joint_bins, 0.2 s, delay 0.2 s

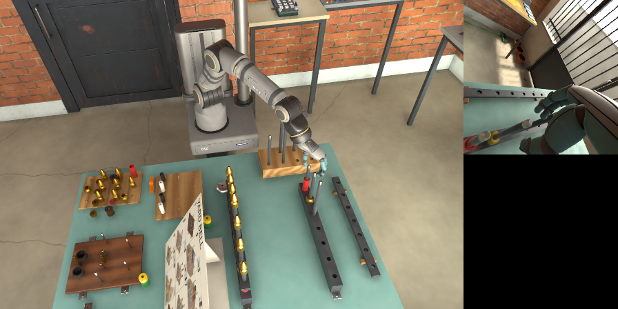R joints -21 22 13 82 -2 39 -7, 514 298 218, 1 -2 -100, 78 63 -1, 40, tips 13 13 105, 20 66 105, 5 66 105. Torso joints 550. Base. Camera 1207 -4 1070, -68 5 -73, 12 99 -5

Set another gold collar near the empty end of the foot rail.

141 100 125 159 141 126 118 129 128 128 128 128 128 128 128 128 128 128 128 128 128
